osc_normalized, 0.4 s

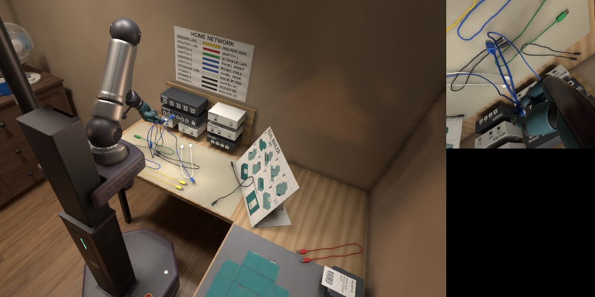R 457 74 228, 40 -85 -35, 29 48 -83, 0, tips 16 36 125, 16 57 126, 7 45 63, -10 43 56, -22 41 51. Base. Camera -411 -650 997, 71 29 -64, 45 -89 9

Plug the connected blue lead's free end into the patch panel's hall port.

[0.111, 0.391, 0.085, -0.312, 0.116, 0.311, 1.00, 0.000, 0.000, 0.000, 0.000, 0.000, 0.000, 0.000, 0.000, 0.000, 0.000, 0.000, 0.000, 0.000, 0.000, 0.000, 0.000, 0.000, 0.000]
